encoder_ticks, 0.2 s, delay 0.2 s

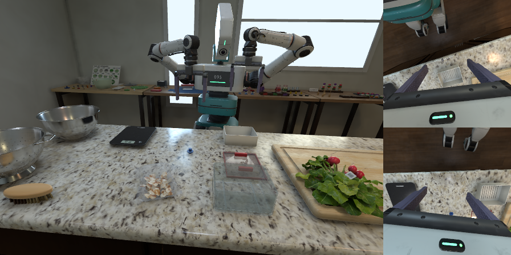R joints 121 23 -99 85 -62 97 -119, 463 -95 188, 0 0 -100, 0 100 0, 128. L joints 143 42 -106 111 133 -96 66, 335 167 231, 0 0 -100, 0 100 0, 128. Torso joints 342. Base. Camera 1323 136 391, -90 -23 -38, -26 97 2
3428,2315,925,3012,1343,3148,693,128,3680,2521,838,3316,3566,959,2802,128,342,0,0,2048

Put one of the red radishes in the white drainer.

3432,2317,927,3020,1345,3148,698,128,3684,2523,840,3321,3569,958,2806,128,342,50,0,2048
